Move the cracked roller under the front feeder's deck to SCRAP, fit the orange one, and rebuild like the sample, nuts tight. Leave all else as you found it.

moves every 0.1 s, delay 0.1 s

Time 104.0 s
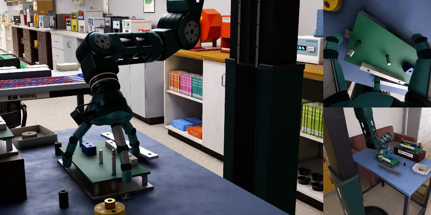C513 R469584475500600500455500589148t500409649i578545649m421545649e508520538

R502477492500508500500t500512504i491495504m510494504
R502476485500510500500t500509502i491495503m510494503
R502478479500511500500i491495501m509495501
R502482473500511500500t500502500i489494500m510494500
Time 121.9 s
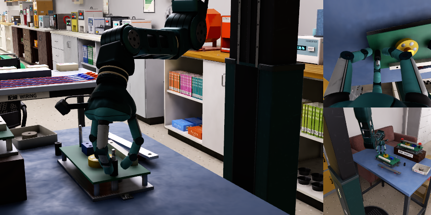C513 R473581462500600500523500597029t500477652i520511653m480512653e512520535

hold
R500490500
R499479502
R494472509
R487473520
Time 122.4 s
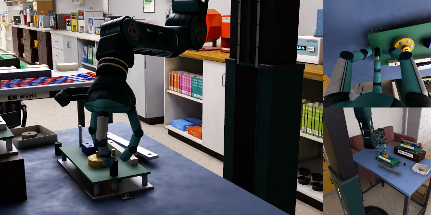C513 R472575462500600499523501597029t500477652i520511653m480512653e512521535

R480477531
R474481539
R471486543500499500500
R470491544
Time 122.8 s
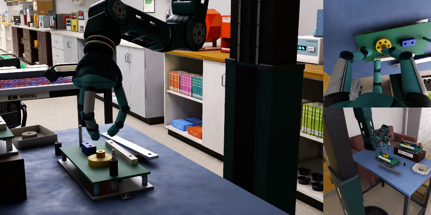C513 R462566477500600499523501597029t500477652i520511653m480512653e511522541

R469495545
R469497545
R470500545
R470503545
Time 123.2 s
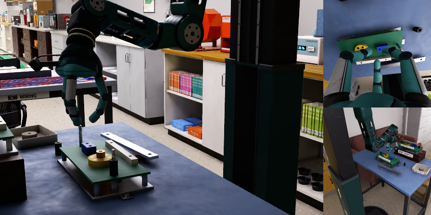C513 R450564496500600499522501598029t500477652i520511653m480512653e509522545

R470507545501499500500
R470510544
R471516542
R474523539
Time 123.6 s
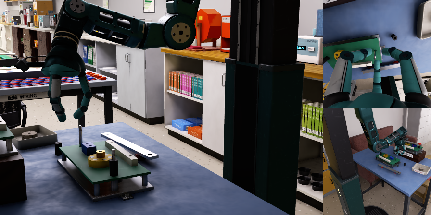C513 R437568514500600499521501598029t500477652i520511653m480512653e504521548

R479530531
R486533521
R492527511
R497518504
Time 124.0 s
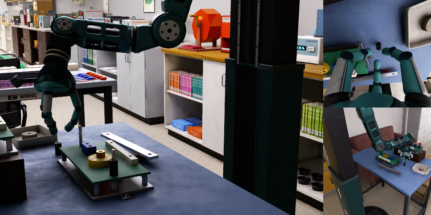C513 R431580523500600499521501598029t500477652i520511653m480512653e500520550

R500509500
hold
hold
hold
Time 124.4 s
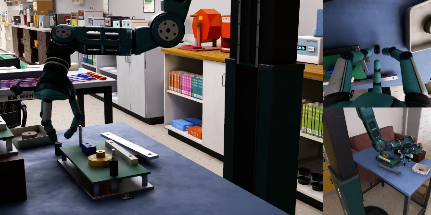C513 R431583524500600500521500598029t500477652i520511653m480512653e500520550

R500508500
R500516500t500503500i497498500m503498500
R501519500t500505500i495497500m505497500
R500515500
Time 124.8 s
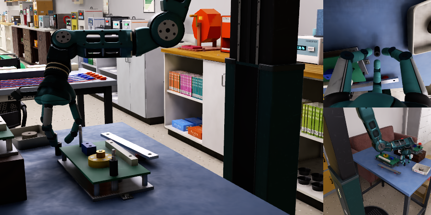C513 R431587524500600500521500598027t500478652i518511653m481511653e499520550

R500508500t500505500i495497500m505497500
Rt500505500i495497500m505497500
R500500500t500505500i495497500m505497500
Rt500505500i495497500m505497500
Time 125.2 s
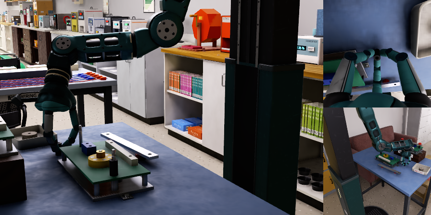C513 R431590524500600500521500598014t500484653i513508653m486508653e499520550

Rt500502499i496497498m504498498
Rt500506496i490494494m509495494
R500499500t500510494i485492490m514492491
R501489499t500511494
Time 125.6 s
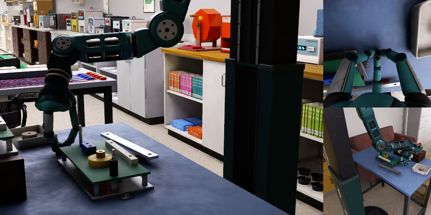C513 R431590524500600500521500598011t500485652i512507653m488507653e499520550

R503476497
R510464492t500510495
R518457486
R525457480
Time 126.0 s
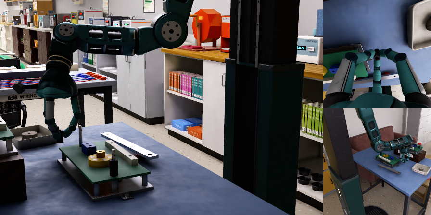C513 R433579522500600500521501598011t500486652i511507652m488507652e502520550

R529461477
R529469477
R526478479
R517491486
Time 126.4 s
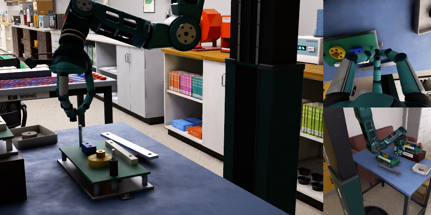C513 R445565513499600500521500598011t500486652i511507652m488507652e509522549

R508502493
hold
hold
hold
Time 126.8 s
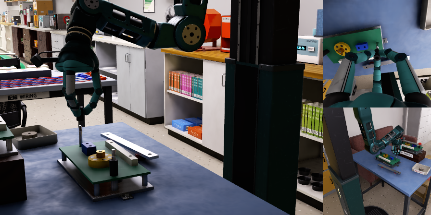C513 R448564510500600500521500598011t500486652i511507652m488507652e512523549

hold
R500505501501500500500
R500510501
R500510500
R500507500
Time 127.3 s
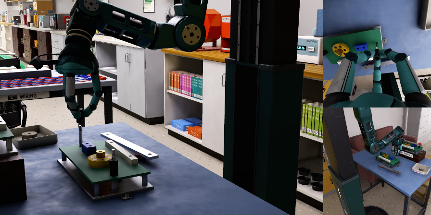C513 R448566510500600501521499598011t500486652i511507652m488507652e512523549

R500506500
R500506500
hold
hold
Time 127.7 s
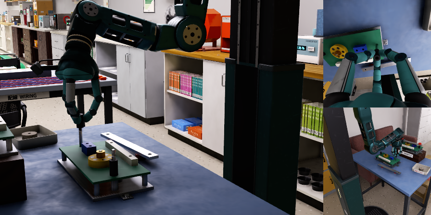C513 R448569510500600501521499598011t500486652i511507652m488507652e513523550

hold
R500509500
R500518500
R501523501
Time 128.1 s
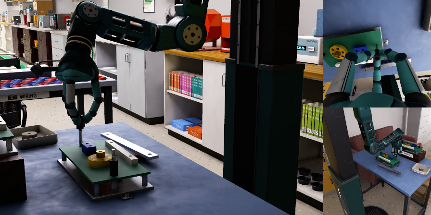C513 R448572510500600501521499598011t500486652i511507652m488507652e513523550

R500522500
R500519500
R500513500t500507497i490493494m510494495
Rt500502499i496498498m503498498
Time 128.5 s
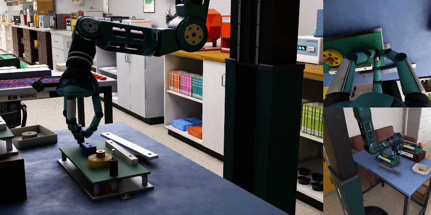C513 R448580510500600501521499598011t500486652i511507652m488507652e514523550

Rt500499500i501500500m499500500
R500500500t500499500m499501500
Rt500498500i501501500m499501500
Rt500498500i502501500m498501500
Rt500494500i506504500m494503500
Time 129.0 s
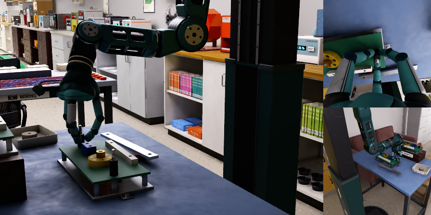C513 R448581510500600501521499598016t500483652i514508653m486508653e514523550

Rt500494500i507504500
Rm495503500
hold
hold
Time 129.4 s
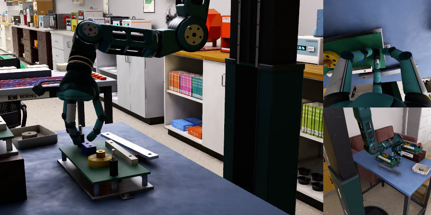C513 R448581510500600501521499598029t500477652i520511653m481511653e514523550

hold
R500488500
R500476500500499500500
R502471501
R505475504500498500500t500497500i502501500m498501500
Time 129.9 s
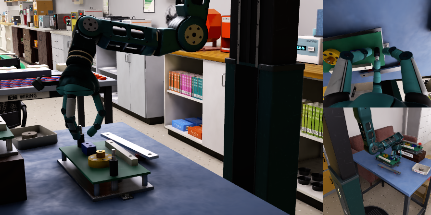C513 R448576510500600500521500598030t500477652i520512653m480512653e514523550

R517487513500494500500t500491500i507504500m493504500
R529499522500490499500t500489500i510506500m490506500
R538511528500488499500
R541518530500487500500
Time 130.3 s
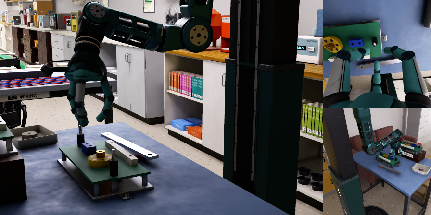C513 R456570516500600500511500599047t500468652i528516653m473516653e523523553

R539524529500487500500
R533527524501488500500
R520524515501491499500
R509518507
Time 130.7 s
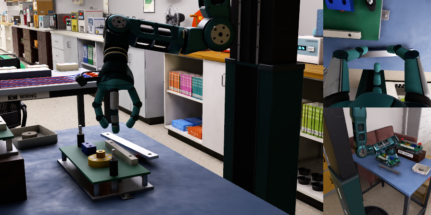C513 R470579526499600500495500600053t500465652i531518653m470518653e534523555

R501509502500498500500
hold
hold
hold
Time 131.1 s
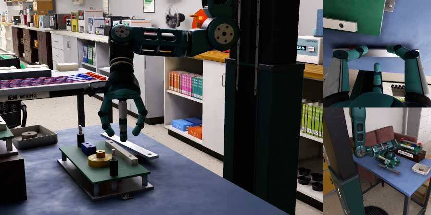C513 R472584528500600500490500600053t500465652i531518653m469518653e536523555

R500509499
R500517499500501499500t500502501i497498500m503498500
R500519499t500508501i492495500m508496500
R499515500t500512500i489493500m511494500
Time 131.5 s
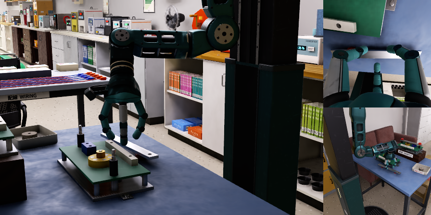C513 R472588528501600500491500600051t500466653i529517653m471517653e535523555

R500509500t500504499i497498499m502499499
Rt500506498i493496497m507496498
Rt500508497i490494495m512493495
Rt500511496i486492494m516491493
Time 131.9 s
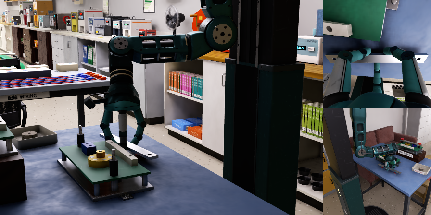C513 R472591528501600500491500600035t500475652i522513652m476514652e535523555

hold
Rm515492494
hold
R500498500
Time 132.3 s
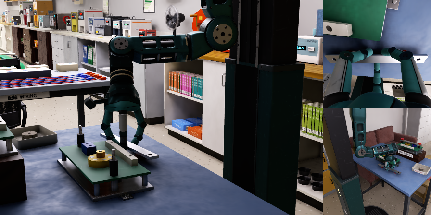C513 R472591528501600500491500600030t500478651i518511651m476514652e535523555

R499489499
R498479496500501500500
R495469486500502500500
R492465475500503500500
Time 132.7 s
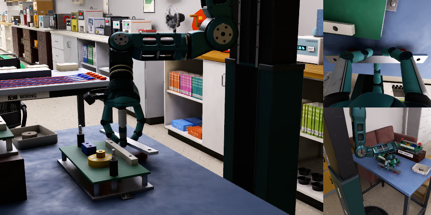C513 R472586527500600500492500600029t500479651i518510651m476514653e534523556

R489467465500504500500
R487472459500504500500
R486478455499504500500
R485482454499504500500
